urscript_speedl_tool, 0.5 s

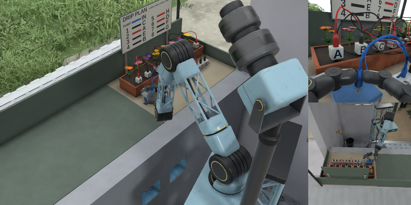R -11 1262 1615, -22 9 97, 97 -3 23, 7, tips 0 -16 157, 30 94 176, 0 13 159, -30 94 176. Camera 2276, 0 65 76, 100 0 0

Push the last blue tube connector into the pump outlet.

speedl(in_tool([-0.023, -0.001, 0.003, 0.00, 0.00, 0.00]), a=5)
rq_move(255)
set_thumb([0.000, 0.003, -0.001])
set_index([0.000, 0.000, 0.000])
set_middle([0.000, -0.005, -0.001])
set_ring([0.000, 0.000, 0.000])
